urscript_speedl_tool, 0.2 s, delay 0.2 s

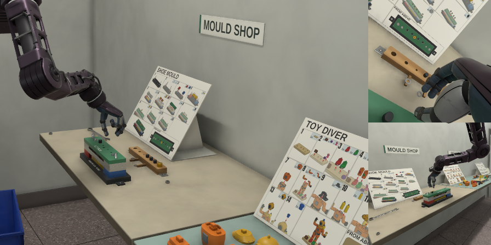R -219 480 1576, 0 100 0, 93 0 36, 22, tips 13 22 105, 20 56 105, 5 56 106, -8 34 56, -18 33 50. Base. Camera 594, 1 27 96, 100 -4 0

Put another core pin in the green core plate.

speedl(in_tool([-0.001, 0.213, 0.066, 0.01, 0.01, 0.20]), a=5)
rq_move(186)
set_thumb([0.000, 0.000, 0.000])
set_index([0.000, 0.000, 0.000])
set_middle([0.000, 0.000, 0.000])
set_ring([0.000, 0.000, 0.000])
set_little([0.000, 0.000, 0.000])
set_base([0.000, 0.000, 0.00])
